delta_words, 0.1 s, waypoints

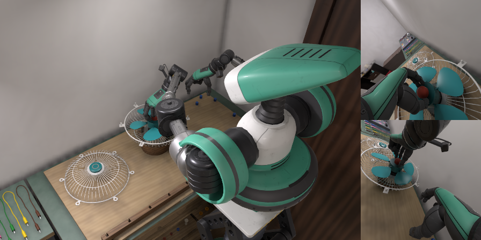R 120 926 1236, -1 100 -1, -98 -1 19, 76, tips 15 1 124, 24 92 125, 6 92 125, -10 40 66, -21 39 60. L -77 956 1098, 0 100 0, 84 0 55, 36, tips 15 -22 124, 23 -73 126, 7 -73 125, -10 -40 66, -22 -39 59. Base. Camera 1159, 2 67 75, 100 -4 0

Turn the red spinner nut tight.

R near 1 tipaway 0 open 1t500500500i500500500m500500500r500500499l500500499 L left 1 down 1 near 1 ccw 1 open 1t500501500i500500500m500500500r500500499l501500500 B500500500
